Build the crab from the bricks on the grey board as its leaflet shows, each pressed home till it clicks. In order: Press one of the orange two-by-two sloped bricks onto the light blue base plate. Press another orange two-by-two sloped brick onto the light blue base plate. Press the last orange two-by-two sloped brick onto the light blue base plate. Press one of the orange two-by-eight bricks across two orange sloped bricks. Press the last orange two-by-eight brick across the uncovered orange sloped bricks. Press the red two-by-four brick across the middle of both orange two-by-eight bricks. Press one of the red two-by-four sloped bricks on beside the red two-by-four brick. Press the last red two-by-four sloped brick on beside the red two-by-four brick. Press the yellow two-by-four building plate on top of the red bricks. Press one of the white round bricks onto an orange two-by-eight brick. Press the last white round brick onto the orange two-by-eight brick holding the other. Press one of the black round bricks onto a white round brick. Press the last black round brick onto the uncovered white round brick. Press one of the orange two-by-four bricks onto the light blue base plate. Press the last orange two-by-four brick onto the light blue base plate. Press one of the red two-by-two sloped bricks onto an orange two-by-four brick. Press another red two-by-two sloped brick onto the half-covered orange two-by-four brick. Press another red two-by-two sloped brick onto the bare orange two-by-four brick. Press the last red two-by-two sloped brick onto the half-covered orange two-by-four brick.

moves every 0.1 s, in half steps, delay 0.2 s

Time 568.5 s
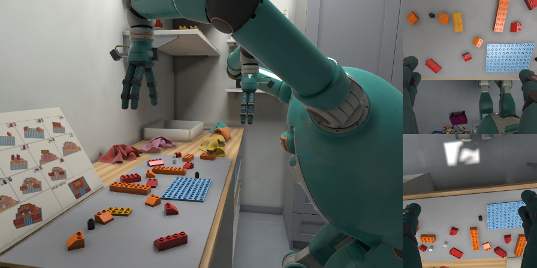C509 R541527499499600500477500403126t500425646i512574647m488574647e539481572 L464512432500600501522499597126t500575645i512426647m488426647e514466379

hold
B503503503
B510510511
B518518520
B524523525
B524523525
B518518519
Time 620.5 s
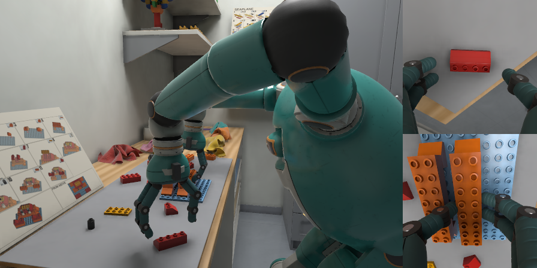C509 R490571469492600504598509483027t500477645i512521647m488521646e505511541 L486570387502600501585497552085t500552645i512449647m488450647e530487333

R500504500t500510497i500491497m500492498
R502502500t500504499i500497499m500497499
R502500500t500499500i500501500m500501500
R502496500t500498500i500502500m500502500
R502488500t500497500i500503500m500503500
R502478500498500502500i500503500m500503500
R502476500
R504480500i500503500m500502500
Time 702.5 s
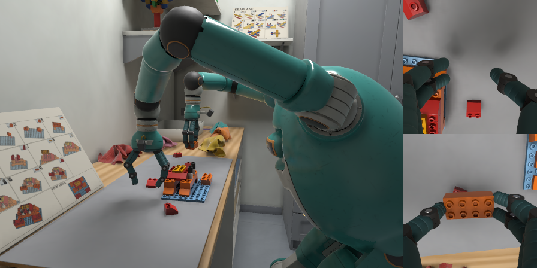C509 R493553518499600500475500403059t500461645i512537646m488536646e533497581 L463569448500600500400500507053t500536646i512466647m488466646e493476389

R520500356498494500500
R520502356498494498500
R518500356500494500500e428496374
R518500356500494500500e442490372
R518502362498494500500
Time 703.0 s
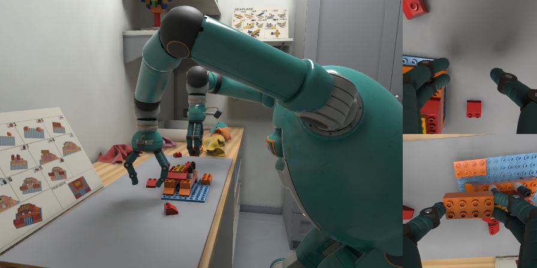C509 R497552479499600501481500402059t500461645i512537646m488536646e510496552 L463569448500600500400500507053t500536646i512466647m488466646e493476389

R518508378498494500500
R512530418
R506554460
R500574488
R500580498
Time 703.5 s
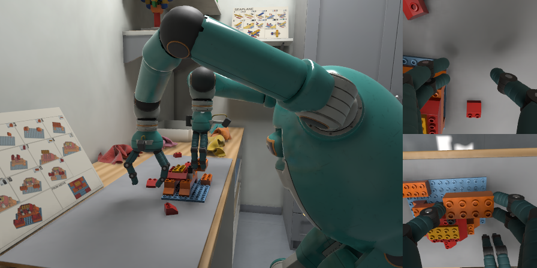C509 R500560452499600500485500401059t500461645i512537646m488536646e502499527 L463569448500600500400500507053t500536646i512466647m488466646e493476389

R500562502
R500538502
R500516500
R500504500
R500500500
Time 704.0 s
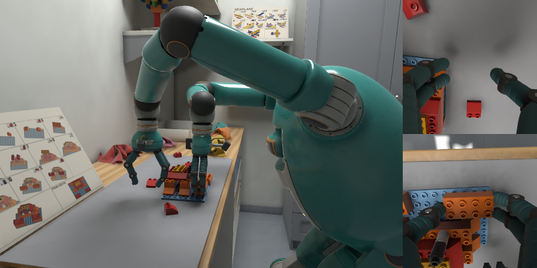C509 R500572452499600500485500401059t500461645i512537646m488536646e502508527 L463569448500600500400500507053t500536646i512466647m488466646e493476388

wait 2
R500504500
R498510500
R498514500
R498514500
R500514500
R500512500e500498496
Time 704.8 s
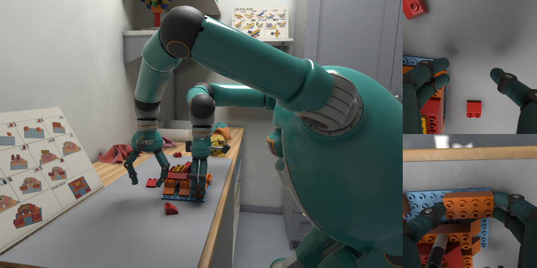C509 R500574452499600500485500401059t500461645i512537646m488536646e502509527 L463569448500600500400500507053t500536646i512466647m488466646e493476389

R500510500
hold
hold
hold
R502508498502498500500
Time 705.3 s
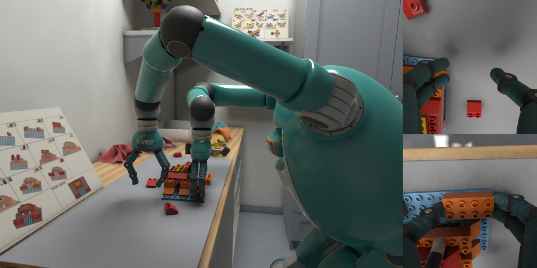C509 R500575452499600500485499401059t500460645i512536646m488536646e502508526 L463569448500600500400500507053t500536646i512466647m488466646e493476389

R504508498
hold
hold
R506510498
R508510498
R506508500
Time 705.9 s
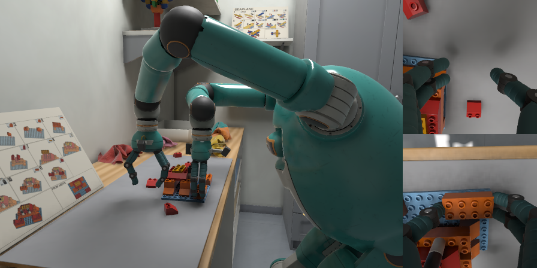C509 R500576452498600500486500401059t500460645i512536646m488535646e501508526 L463569448500600500400500507053t500536646i512466647m488466646e493476389

hold
R502508502
R502508500
hold
R502508498
R504508498
R506508498
R504508500
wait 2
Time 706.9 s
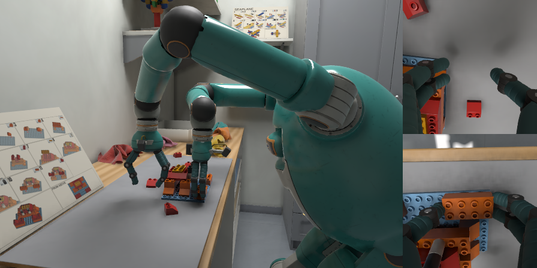C509 R500576452498600500486500401061t500459645i512536646m488536646e501508526 L463569448500600500400500507053t500536646i512466647m488466646e493476389

R504506500t500508499i500495500m500495500
R504504500t500501500i500499500m500499500
R504502500t500498500i500501500m500501500
R504498500t500497500i500503500m500503500
R502492500t500497500i500504500m500504500
R500484498t500495500i500507500m500507500
R498478490t500497500
R494476478t500499500
R492482462
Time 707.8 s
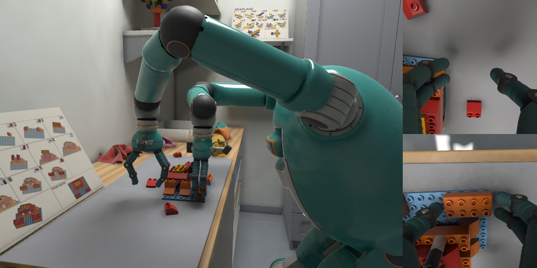C509 R501572450499600500486500401072t500454645i512543646m488543646e501507525 L463569448500600500400500507053t500536646i512466647m488466646e493476389

R490492452
R494502460
R496506476
R498510492
R500514498
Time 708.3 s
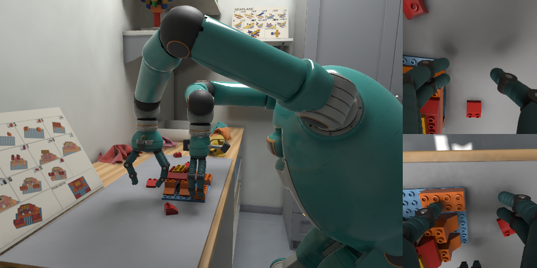C509 R499571441499600501486500401073t500454645i512544646m488544646e501507516 L463569448500600500400500507053t500536646i512466647m488466646e493476389

R500520500
R500530500
R500536502
R500538502t500503502
hold
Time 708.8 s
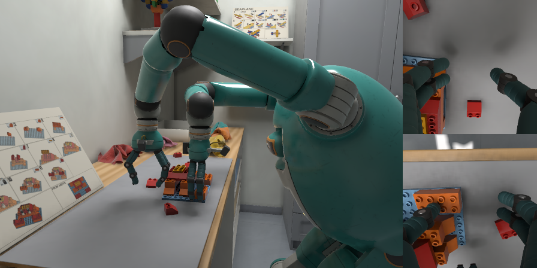C509 R499572441499600503486503401075t500452644i512544646m488544646e501507514 L463569448500600500400500507053t500536646i512466647m488466646e493476389

R500530504t500503503
R502508504t500504503
R502488504
R500484502490500500500
R500490502t500501500
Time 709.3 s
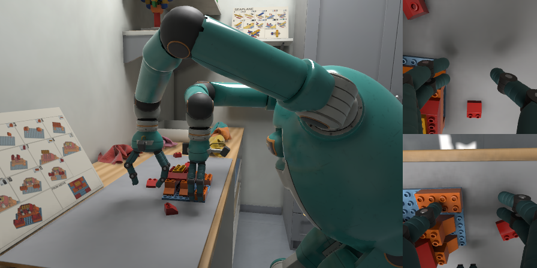C509 R499571441499600503486503401071t500456647i512544646m488544646e501507514 L463569448500600500400500507053t500536646i512466647m488466646e493476389

Rt500499499
hold
R498498500t500502499i500495501m500495501e500490500 L500500500
R500486502500502500500t500504499 L500490502
R500470512500508500500i500495500m500495500 L500478508
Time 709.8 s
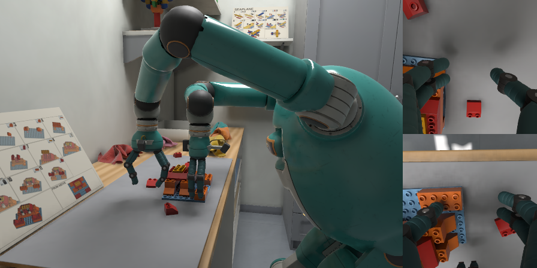C509 R499570442499600500486500401069t500457646i512542647m488542646e501506515 L463569448500600500400500507053t500536646i512466647m488466646e493476388

R494450546502530502500t500505500i500495500m500495500 L496470534
R488434584504556506500t500505500i500495500m500495500 L494470566
R486438618508578506500t500502500i500499500m500499500 L490482600e490504588
R484456636508590506500t500506499i500495499m500495499 L488500616e490516608
R480476642510594504500t500502500i500498500m500498500 L490524606
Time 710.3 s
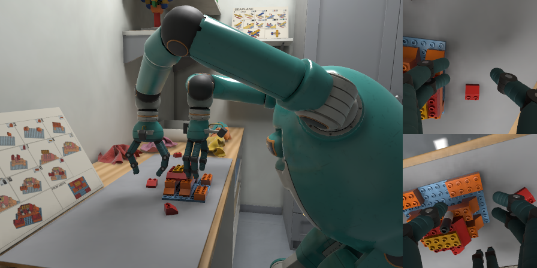C509 R497557458496600504450502413057t500462646i512536647m488536647e503497530 L462562460500600500400500507053t500536646i512466647m488466646e492475399

R480494642512596502500t500507499i500494499m500494499 L492544582
R480502642512596500500t500499500i500500501m500501500e544486600 L494544546
R480504642512596500500i500501500e552488596 L498532518
R480516640512596498500e552498584 L500516502
R480534640512596494500
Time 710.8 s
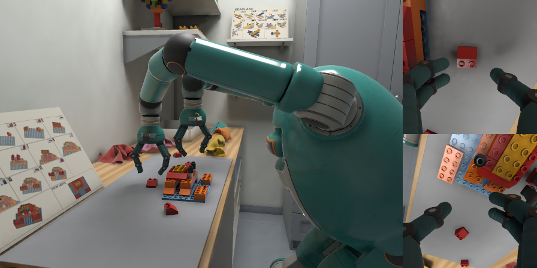C509 R492555500504599515400505493052t500465645i512534647m488534646e514492559 L460571479500600500400500507053t500536646i512466647m488466646e490483417

R478558640510594494500 L498500500
R480576632510588494500
R484562598506564494500
R490538558504540496500
R496516524
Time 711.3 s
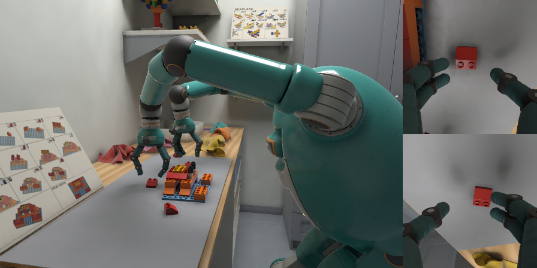C509 R488570533521597513422508563054t500464645i512535646m488535646e527499576 L460572479500600500400500507053t500536646i512466647m488466646e490484417

R500506506502504500500
hold
hold
L504508492500498500500t500496500i500504500m500504500
L508516486t500495500i500505500m500505500
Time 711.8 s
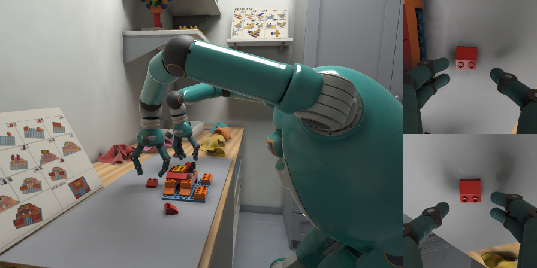C509 R488571535522597513426508566054t500464645i512535646m488535646e528500577 L460572479500600500400500507053t500536646i512466647m488466646e490484417

L506530488t500495500i500505500
L502538496t500495500i500505500m500505500
L500532500t500495500i500505500m500505500
L498518500t500495500i500505500
Lt500495500i500505500m500504500
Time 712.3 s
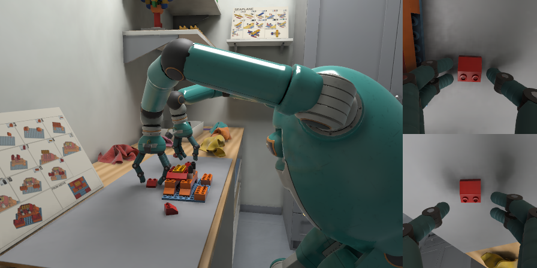C509 R488571534522597513425508566054t500464645i512535646m488535646e528500577 L461579477500600500400500506040t500529646i512472647m488472646e489487416

Lt500495500i500505500m500504500
Lt500495500i500505500m500504500
Lt500495500i500505500m500504500
L502488500t500499500i500501500m500499500
L502470500t500494498i500504499m500503499
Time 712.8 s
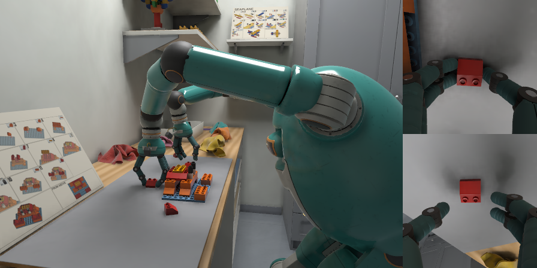C509 R488571534522597513425508566054t500464645i512535646m488535646e528500577 L461579477500600500400500506029t500523646i512477647m488477647e489487416

L502444500t500489496i500507497m500507498
L508426502t500486495i500510497m500510497
L536418510m500510497
L568420516500502500500i500511497m500510497
L600432524500506500500e532430500
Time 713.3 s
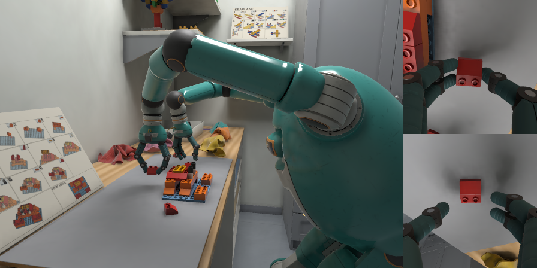C509 R488571534522597513425508566054t500464645i512535646m488535646e528500577 L464564477500600500400500506027t500521645i512478646m488477646e491478414

L622454530500508500500
L632490532500508500500
L628526532500506500500
L608558528500506500500
L584574522500504500500
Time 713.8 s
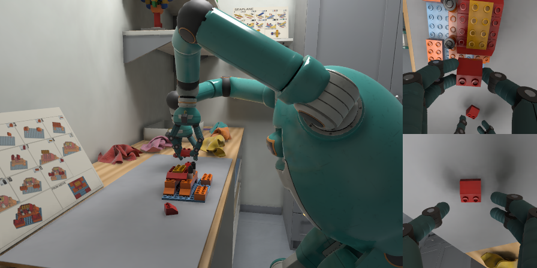C509 R488571534522597513425508566054t500464645i512535646m488535646e528500577 L496556485499600500401499512027t500521645i512478646m488477646e499465418

L548562512500502500500
L518538504
L504518500
hold
hold
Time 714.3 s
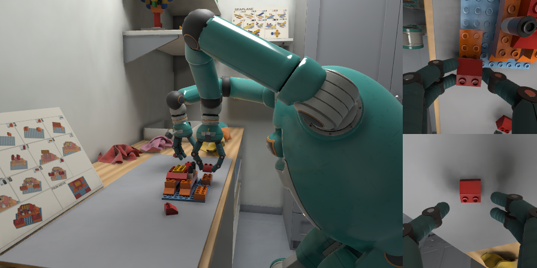C509 R488571534522597514425508566054t500464645i512535646m488535646e528500577 L508569488498600500401498514027t500521645i512478646m488477646e500468428

hold
L498504498498500496500
L496508498498498492500
L496510498498496494500
L498508498
L500510500
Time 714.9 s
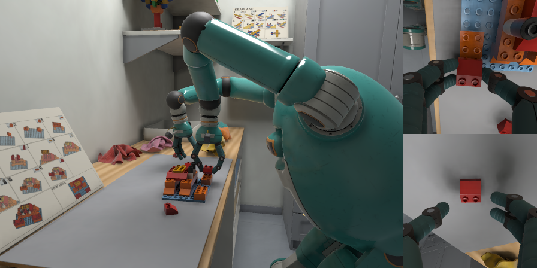C509 R488571534522597514425508566054t500464645i512535646m488535646e528500577 L507571488502600499401502513027t500521645i512478646m488477646e499470427

L500512500500500498500
L500508500
hold
hold
L500514500500500498500t500480492i500517494m500516495
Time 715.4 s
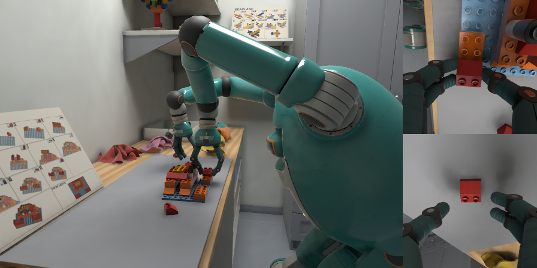C509 R488571534522597514425508566054t500464645i512535646m488535646e528500577 L507572488503600499401503512026t500521645i512478646m488477646e498471427

L500524498502500496500t500472487i500524491m500523492
L500530498502500494500t500471486m500523491
L500530498502500494500m500523492e492518502
L500530498
L502528498
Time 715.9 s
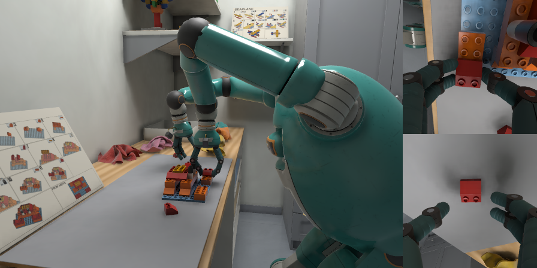C509 R488571534522597514425508566054t500464645i512535646m488535646e528500577 L507573488506600501401506512025t500520644i512478646m488477646e497473426

L502516498498500502500
L502504500496500504500
L502502500496500504500
hold
hold
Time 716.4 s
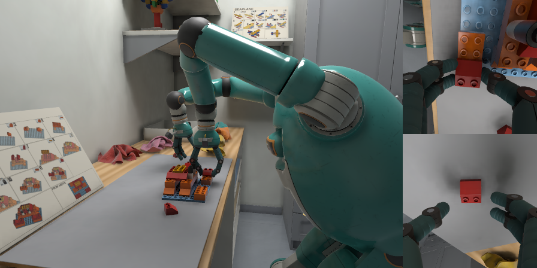C509 R488571534522597513425508566054t500464645i512535646m488535646e528500577 L507573488504600499401504512025t500520644i512478646m488477646e498472427

hold
R498516498t500504500i500496500m500496500 L502502500t500478491i500518494m500518495
R500532496i500495500 L502500500t500492498i500506499m500506499
R500534496t500505500m500496500 L502498500t500501500i500499500m500499500
R500524498t500504500i500495500m500496500 L502494500t500502500i500498500m500498500
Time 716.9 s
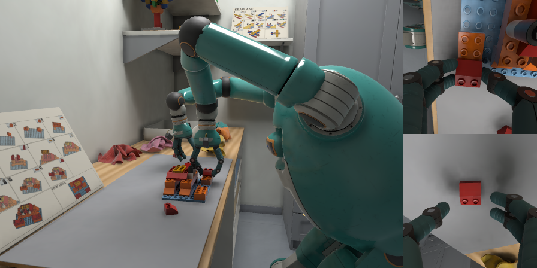C509 R488575534522597514425508566048t500467645i512531646m488532646e527501577 L507573488504600499401504512027t500521645i512477647m488477646e498472428

R500514500t500504500i500495500m500496500 L500488500t500503500i500497500m500497500
R500508500t500504500i500495500m500496500 L500482500t500503500i500496500m500496500
R500504500t500504500i500495500m500496500 L500476500t500512500i500490500m500490500
Rt500504500i500495500m500496500 L500468498500502500500
Rt500504500m500496500 L496448488500508500500t500509500m500494500
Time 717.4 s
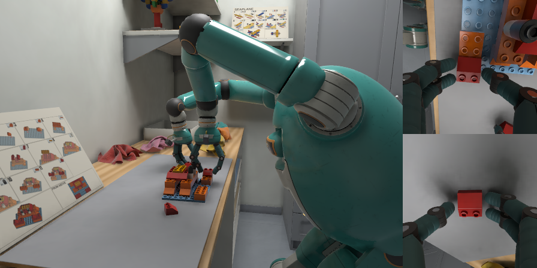C509 R488578534522597514425507566036t500473645i512526646m488527646e527503576 L507568487504600499401504512042t500529645i512470647m488470646e499469426

R502500498500498500500t500504500i500495500m500496500e500494500 L488430468500516500500
R504488492500488500500t500504500m500496500e498484496 L472426432500536500500
R506472484500470500500t500499500i500501500m500496500e496484494 L458434396500556500500
R510448468500438500500t500500501i500499500m500501500e492474488 L450460376500568502500
R518438454500410500500t500505499i500496499m500498500e488468482 L446494366498572502500
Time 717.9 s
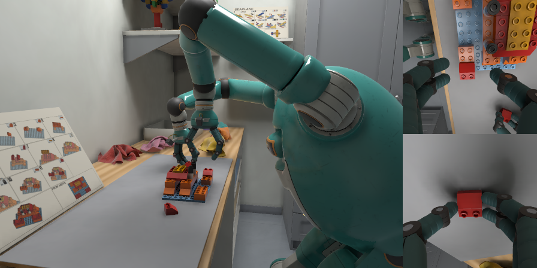C509 R488575532520597516419507558030t500476645i512523647m488523646e526501576 L502552474503600500407503538052t500535645i512466647m488466646e499462407

R520440446500394500500t500511497i500492498m500495499 L444528364500572500500
R522458444500390500500t500514495i500490497m500490497 L444558366500572500500
R520480444500390500500i500489497 L446580370500572500500e512558386
R520494446500390500500t500512496i500488497m500489497 L452580384500566500500
R522500448500390498500e490494488 L468562416500548500500
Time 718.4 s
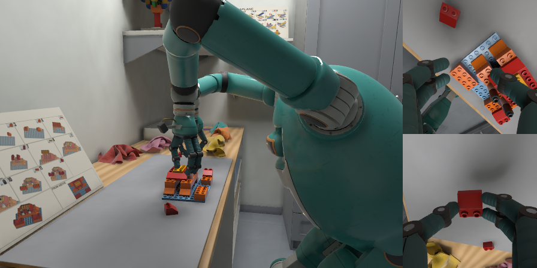C509 R493563518499597525405507469027t500478645i512522647m488522646e523495571 L487562438501600500450500587052t500535645i512466647m488466646e499473371

R520500448498390498500e494492490 L482538452500528502500
R520500448498390500500m500490497e496498492 L492516482
R520502448500390500500e498500500 L498506496
R520500448500390500500e500500502
R518500448500390500500e500504502
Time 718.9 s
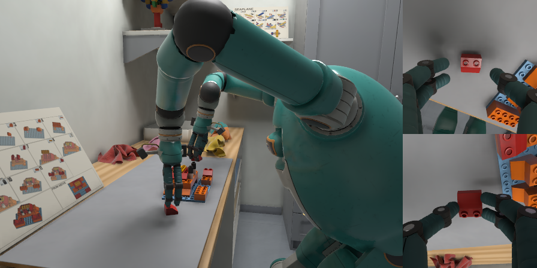C509 R497563503478597513478508403027t500478645i512522647m488522646e521494569 L482571426500600501472499596052t500535645i512466647m488466646e502479362

R518500448500390500500e502504504
R516502448500390500500e500504502
R516500448500390500500
R516500448500390500500
R514506454500402500500
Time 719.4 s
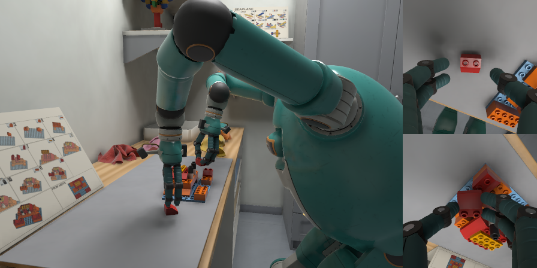C509 R502563487479597487578508438027t500478645i512522647m488522646e521495569 L482571426500600500472500596052t500535645i512466647m488466646e501479362

R510514462500420500500
R506518476498450500500
R504518490498480500500
R502512500500496500500
hold
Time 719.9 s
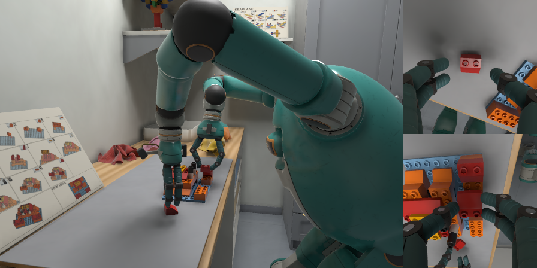C509 R505566480488597478598508483027t500478645i512522647m488522646e518499566 L482571426500600500472500596052t500535645i512466647m488466646e501479362

hold
R500500500500500500500
R500502500e500492498
R500506500
R502512502500502498500
R502516502498502498500
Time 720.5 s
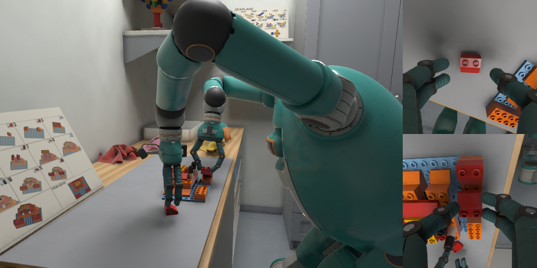C509 R505567480488597479598508483027t500478645i512522647m488522646e518499566 L482571426500600500472500596052t500535645i512466647m488466646e501479362

R502518502
R500518500
R500514500
R500508500
hold
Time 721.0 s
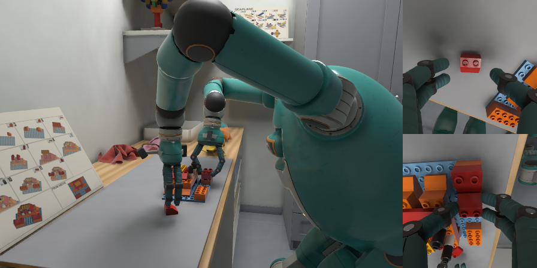C509 R505571480489597478598507482027t500478645i512522647m488522646e518502567 L482571426500600500472500596052t500535645i512466647m488466646e501479362

L498500500
hold
Rt500509497i500492497m500493498 L500504500t500496500i500504500m500504500
R500504500t500503499i500497499m500497499 L500522502i500505500m500505500
R502502500t500499500i500501500m500501500 L500538504500502500500t500495500i500505500
R502500500502500498500t500498500i500502500m500502500 L500538502t500496500i500505500m500505500
R502494500504500498500t500497500i500504500m500504500 L500528502t500496500i500505500m500505500
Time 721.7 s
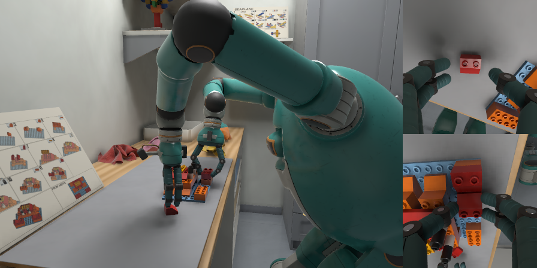C509 R505571480489597478598507482029t500477645i512522646m488522646e518502567 L482575426500600500472500596045t500532645i512469647m488470646e500481363

R502488498508500500500m500503500 L500514500t500496500i500505500m500505500
R502482498512498500500m500501500 L500504500t500496500i500505500m500505500
R502480498516498500500 Lt500496500i500505500m500505500
R504482498520500498500t500499500m500501500 Lt500496500i500505500m500505500
R514488496520500498500m500501500 Lt500496500i500505500m500505500
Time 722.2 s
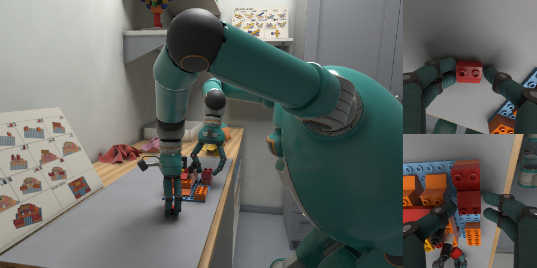C509 R506568480490599486598508483035t500474645i512526646m488525646e515498562 L482579426500600500472500596032t500526645i512476647m488476646e499483364

R526496496518498500500 Lt500501500i500505500m500505500
R528504496514498500500 L500496500t500496499i500503499m500503499
R522508498510500500500 L500490502t500491497i500506498m500506498
R512512498506500498500 L500482502t500485495i500508497m500508497
R504518500 L500476500
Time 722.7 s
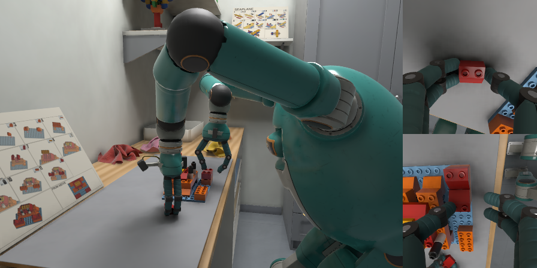C509 R511567480491600500598509485036t500473645i512526646m488526646e510495552 L482578426500600500472500596028t500525645i512480647m488480647e499483364

R500522500 L500476500i500510497m500509497
R502524500 L500478500
R502528500t500500501 L500484500
R502530500500500496500t500499502 L498490500
R504530500
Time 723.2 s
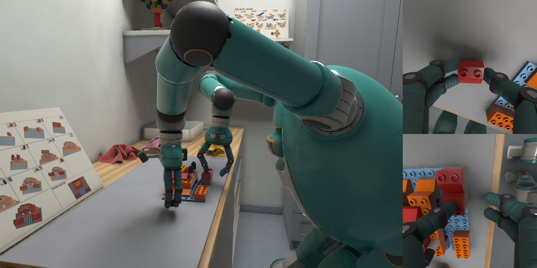C509 R511569480489599502598511485035t500474644i512526646m488526646e509497551 L482573427500600501472499596027t500523645i512479647m488480646e501481362

R504526500t500497503 L496498500
R504506500
R504488500
R500486500t500498502
hold
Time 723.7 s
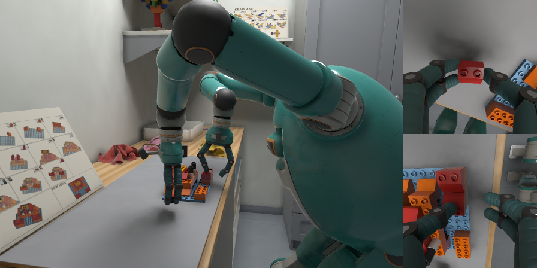C509 R512568480490599502598510485037t500472646i512526646m488526646e509496551 L482572426500600500472500596027t500523645i512479647m488480646e501480362

Rt500501499
hold
R498498502500502500500t500498499i500504500m500504500 L502500500500498500500
R494490512500508500500t500492499i500509500m500509500 L506492504498492500500e500488508
R488482528502520500500t500492500 L512484512498480500500e500482514
